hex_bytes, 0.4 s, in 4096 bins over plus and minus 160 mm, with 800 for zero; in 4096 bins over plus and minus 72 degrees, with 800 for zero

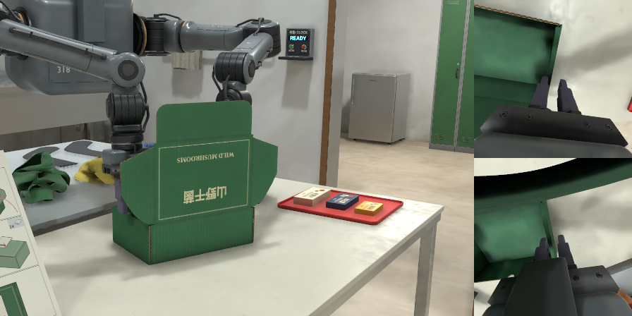R -218 356 1244, 4 100 -7, -81 0 -59, 22. L 7 356 1407, 5 100 -6, 81 0 58, 22. Base. Camera 465, 1 19 98, 100 -3 0

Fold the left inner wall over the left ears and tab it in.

7EB80A8EC800800800C458158038EC800800800C437FC800800
